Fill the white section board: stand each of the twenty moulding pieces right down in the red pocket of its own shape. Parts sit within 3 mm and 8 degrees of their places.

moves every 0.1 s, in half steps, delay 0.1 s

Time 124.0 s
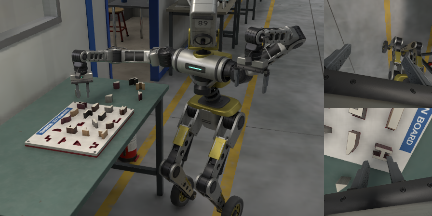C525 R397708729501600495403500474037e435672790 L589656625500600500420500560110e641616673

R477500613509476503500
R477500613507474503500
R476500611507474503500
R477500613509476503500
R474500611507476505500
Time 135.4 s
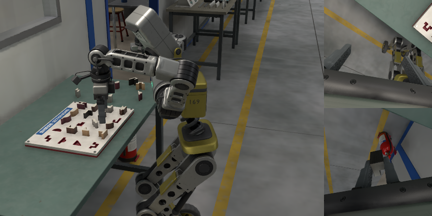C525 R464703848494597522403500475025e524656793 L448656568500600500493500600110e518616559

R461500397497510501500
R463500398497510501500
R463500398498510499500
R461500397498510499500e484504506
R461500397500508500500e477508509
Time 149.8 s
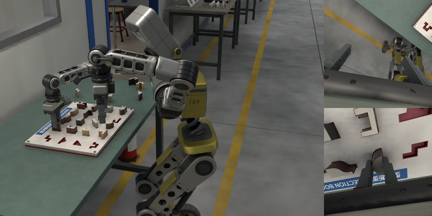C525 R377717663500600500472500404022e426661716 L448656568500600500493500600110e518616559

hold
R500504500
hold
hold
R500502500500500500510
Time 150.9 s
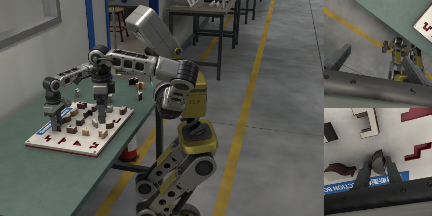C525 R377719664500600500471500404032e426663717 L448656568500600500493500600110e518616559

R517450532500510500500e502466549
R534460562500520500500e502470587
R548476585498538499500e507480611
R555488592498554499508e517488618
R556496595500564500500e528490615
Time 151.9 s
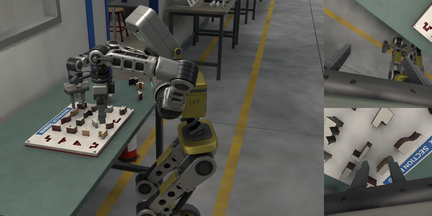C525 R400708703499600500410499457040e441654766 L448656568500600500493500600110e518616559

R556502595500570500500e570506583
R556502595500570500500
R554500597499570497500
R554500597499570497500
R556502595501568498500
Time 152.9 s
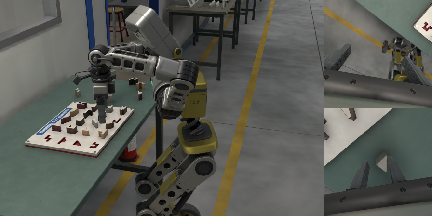C525 R426710748500600500427500568040e481663795 L448656568500600500493500600110e518616559

R509512513
R502504504
R498500499500500500500
hold
R500500500
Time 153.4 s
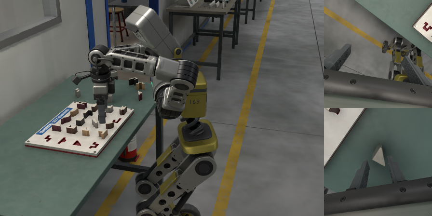C525 R429712752500600500436500577040e485665796 L448656568500600500493500600110e518616559

R500502500
R500512500
R500524500
R500532500
R500534500
R500528500
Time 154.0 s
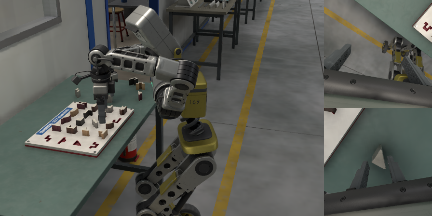C525 R429717752500600500436500577040e485665797 L448656568500600500493500600110e518616559

R500520500
R500512500
R500504500
hold
R500500500500500500460
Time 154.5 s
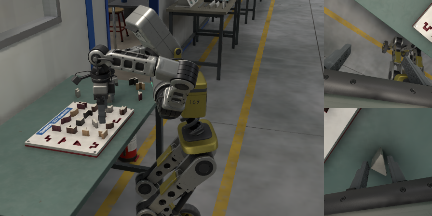C525 R429721752500600500436500577040e485666797 L448656568500600500493500600110e518616559

hold
R500500500
hold
R500498500
R500490500
R500478500
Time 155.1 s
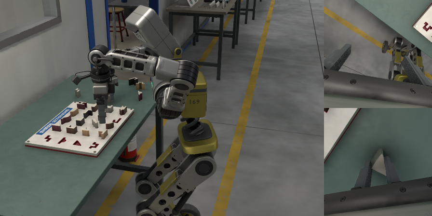C525 R429721752500600500436500577027e485666797 L448656568500600500493500600110e518616559

R500462500
R500450500
R500446500
R500452500
R500470500
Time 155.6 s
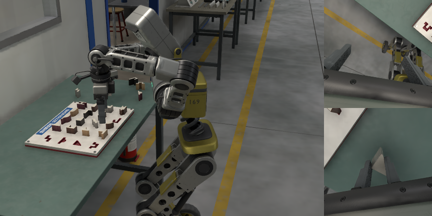C525 R429709752500600500436500577027e485665796 L448656568500600500493500600110e518616559

hold
hold
hold
hold
R495490478502508501500
R489480455502516501500e459474486
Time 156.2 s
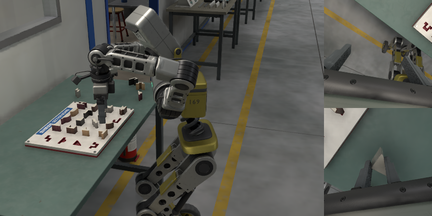C525 R429707752500600500436500577027e484664796 L448656568500600500493500600110e518616559

R481480426500526500500e436466478
R476486408498536499500
R475496398498544499500
R474498396499546502500
R476498397499548502500
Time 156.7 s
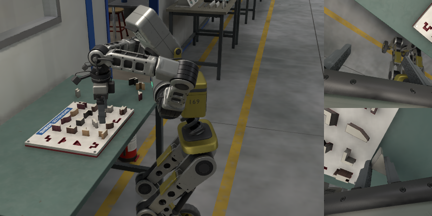C525 R422703727500600501466499594027e462655786 L448656568500600500493500600110e518616559

R477500395500548500500e421468435
R477500395500548500500e424468425
R478500398499548502500e432474421
R479500396497548501500e439480418
R479500396497548501500e445480412
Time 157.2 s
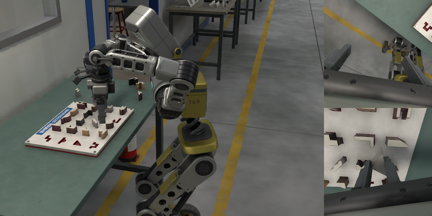C525 R417703702500600501505499600027e445649770 L448656568500600500493500600110e518616559

R479500396500548500500
R480500397500548500500
R481500395499548502500
R481500395499548502500
R481500395499548502500
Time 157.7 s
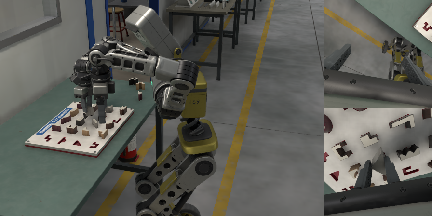C525 R412703674501600500548499588027e433645745 L448656568500600500493500600110e518616559

R481500395499548502500e488494397
R484500395499548502500e496494395
R484500395499546502500e502500392
R485506398499540502500e509510394
R486514403499534502500e514520397
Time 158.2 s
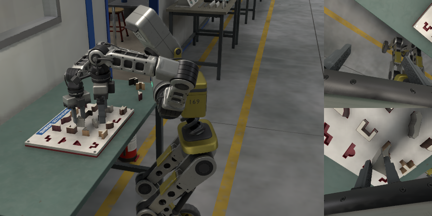C525 R407703645500600500580500559027e430644717 L448656568500600500493500600110e518616559

R490528427499522502500e513526420
R492542452500510500500e510530447
R494548480
R497546493
R500536500
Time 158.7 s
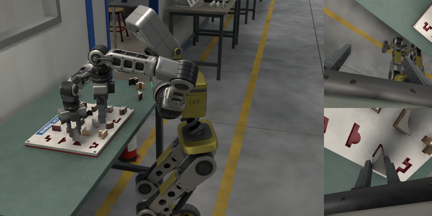C525 R405713631500600500588499548027e432651698 L448656568500600500493500600110e518616559

R502526501
R499520502
R499520502
R500512500
R500504500
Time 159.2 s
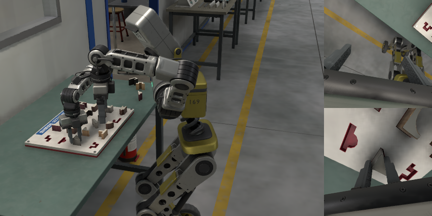C525 R405719631500600500588500548027e432655698 L448656568500600500493500600110e518616559

hold
hold
R500504500500500500510
hold
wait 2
R500486500
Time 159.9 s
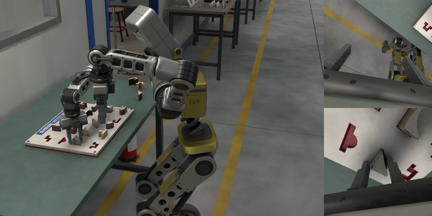C525 R405720631500600500588500548037e431655698 L448656568500600500493500600110e518616559

R500462500
R496448517
R492452550498504499500e491462551
R485466578498508499500
R483480596497510498500
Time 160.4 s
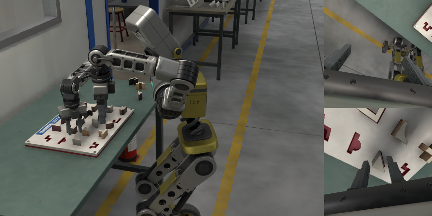C525 R404710638500600499589500546037e431650703 L448656568500600500493500600110e518616559

R484492603497512498503
R483498605497514498500
R484500603497516498500e505494600
R483500605497516498500e512492596
R483500605497516498500
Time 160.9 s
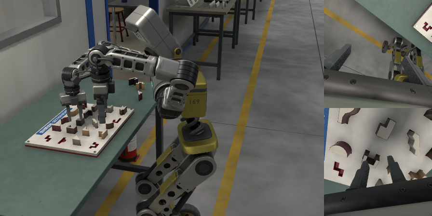C525 R399708665501600496594500535040e429647730 L448656568500600500493500600110e518616559

R481500604495516497500
R481500604497516498500
R483502605497516498500
R484500603496514500500e536506578
R481500604496514500500e537506569
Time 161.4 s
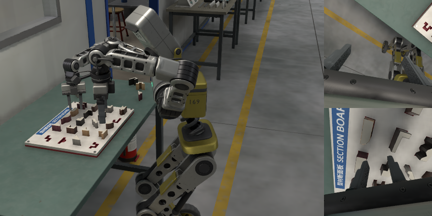C525 R395708694502600491598500520040e435648754 L448656568500600500493500600110e518616559

R482498602496516500500e537508561
R483500605497516498500e539512558
R483500605496516500500e538512553
R481500604496516500500
R481500604496516500500
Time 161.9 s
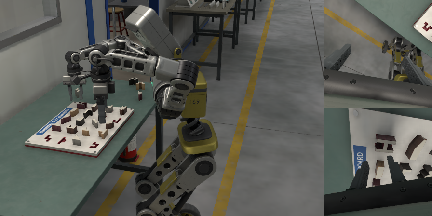C525 R390708722501599486600500506040e446651772 L448656568500600500493500600110e518616559

R481500604496516500500
R481500604497516501500
R481500604497514501500
R481502604496514500500e516506515
R482502602496516500500e512504510
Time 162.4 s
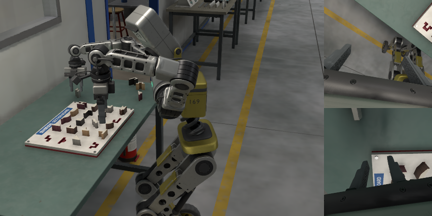C525 R385708750499598482600500492040e454655781 L448656568500600500493500600110e518616559

R483504596497516501500e507506507
R485510583496514502500e502508504
R488514563497512501500
R491518540499508502500
R495514518499504502500
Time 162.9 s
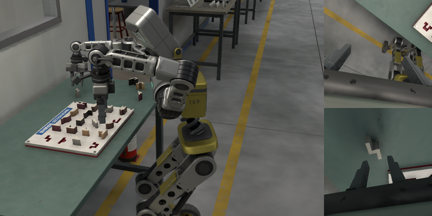C525 R381711772496598478598500479040e455657782 L448656568500600500493500600110e518616559

R497508508500502500500
hold
hold
hold
R501512498
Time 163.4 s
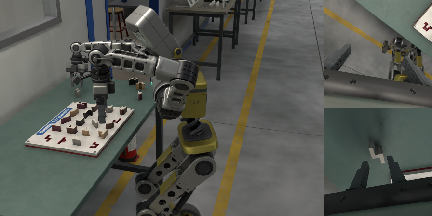C525 R380712773496598478598500478040e455658782 L448656568500600500493500600110e518616559

R501524498
R500534500
R500532500
R500528500
R500520500502500501500
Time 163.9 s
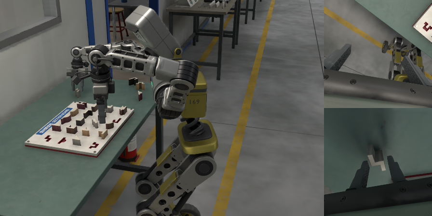C525 R381719773496598478598500478040e455660782 L448656568500600500493500600110e518616559

R500512500
hold
hold
R500500500500500500460
hold
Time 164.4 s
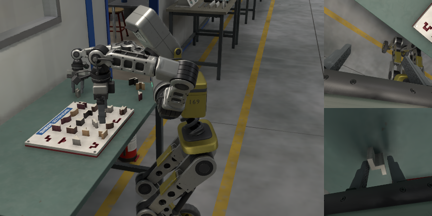C525 R381721773495598479598500478040e455661782 L448656568500600500493500600110e518616559

hold
hold
R500498500
R500490500
R500478500
R500462500
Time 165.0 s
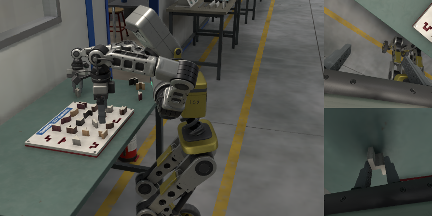C525 R381720773495598479598500478027e455661782 L448656568500600500493500600110e518616559

R500450500
R500444500
R500450500
R500470500
hold
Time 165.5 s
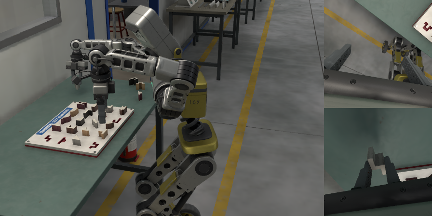C525 R381707773495598479598500478027e455657782 L448656568500600500493500600110e518616559

hold
hold
R498488477
R495478449e495482492
R492478419500502500500
R493488400
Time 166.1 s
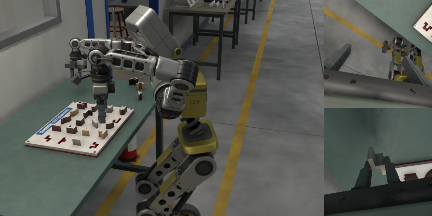C525 R380705768495598479598500478027e455655781 L448656568500600500493500600110e518616559

R492496390
R493498389500502500500
R493500389e468488468
R493500389e467484462
R492500390497502501500e465488458
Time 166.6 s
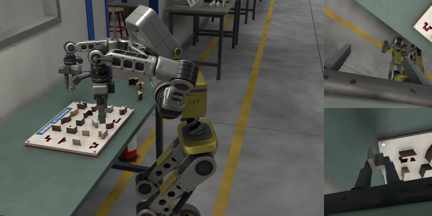C525 R378703739495598480597500477027e449652775 L448656568500600500493500600110e518616559

R492500390e464490453
R493500389500502500500e462490445
R491500388e462490437
R490498389500502500500e462492433
R492500390e464494430
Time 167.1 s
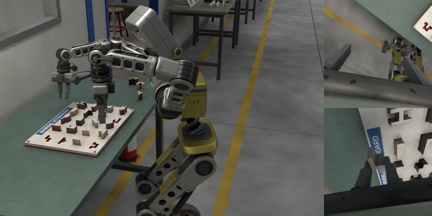C525 R376703709495598480597500475027e439649761 L448656568500600500493500600110e518616559

R492500390e468496425
R493500389499502502500e471498420
R491498388e475500413
R492500390500502500500e477502402
R492500390500502500500
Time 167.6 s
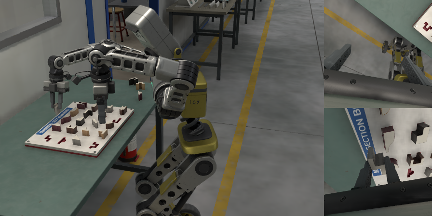C525 R374703680494598479596500474027e430648740 L448656568500600500493500600110e518616559

R492502390
R492504390499502502500
R491512395
R492528416
R496542443
